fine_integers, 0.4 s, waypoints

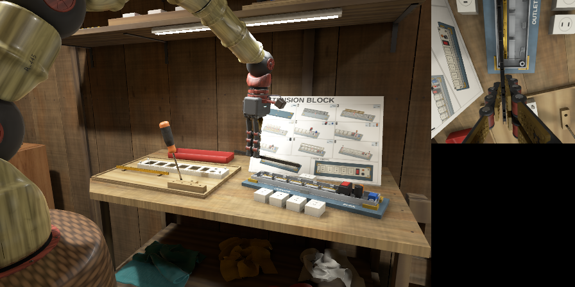R 740 -19 899, 0 7 -100, -100 -6 -1, 6. Base. Camera -48 -530 1130, 74 64 -21, 65 -76 -2
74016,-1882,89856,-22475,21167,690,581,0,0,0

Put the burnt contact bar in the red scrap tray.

75184,14634,89816,-23646,20075,293,50,-1,-6,1
